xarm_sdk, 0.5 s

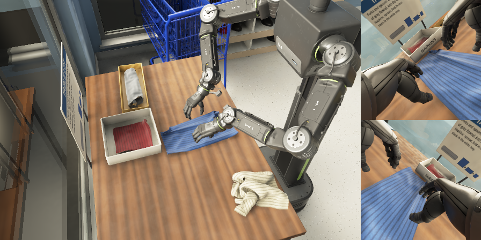R 490 -74 875, 1 16 -99, 98 19 4, 50, tips 12 8 104, 18 71 105, 3 70 105, -11 71 102, -23 73 92. L 494 61 877, 4 -16 -99, -97 23 -8, 50, tips 13 -8 105, 18 -71 105, 3 -71 105, -11 -71 102, -23 -73 91. Base. Camera 784 853 1906, -16 -66 -74, -96 26 -3
right.set_servo_cartesian([490.5, -74.2, 875.4, 177.7, -9.0, 101.5])
right.set_gripper_position(523)
right.move_thumb(12.4, 8.2, 104.4)
right.move_index(17.9, 70.5, 105.0)
right.move_middle(3.1, 70.3, 105.1)
right.move_ring(-10.7, 71.1, 102.1)
right.move_little(-22.8, 72.8, 92.1)
left.set_servo_cartesian([493.8, 60.8, 876.5, -175.5, -8.3, -104.1])
left.set_gripper_position(531)
left.move_thumb(12.6, -7.6, 104.7)
left.move_index(17.5, -70.5, 105.2)
left.move_middle(3.5, -70.7, 105.3)
left.move_ring(-10.7, -70.9, 102.4)
left.move_little(-23.0, -73.0, 91.5)
base.move(0.0, 0.0, 0.0)

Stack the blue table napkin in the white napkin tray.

right.set_servo_cartesian([491.8, -76.0, 873.6, 177.7, -9.0, 101.5])
right.set_gripper_position(520)
right.move_thumb(12.5, 8.3, 104.4)
right.move_index(17.8, 70.7, 105.0)
right.move_middle(3.1, 70.5, 105.1)
right.move_ring(-10.7, 70.7, 102.0)
right.move_little(-22.7, 72.8, 92.1)
left.set_servo_cartesian([488.8, 52.3, 874.6, -177.5, -9.0, -103.5])
left.set_gripper_position(528)
left.move_index(17.5, -71.0, 105.2)
left.move_middle(3.5, -70.8, 105.4)
left.move_ring(-10.6, -70.6, 102.3)
left.move_little(-23.0, -73.2, 91.4)
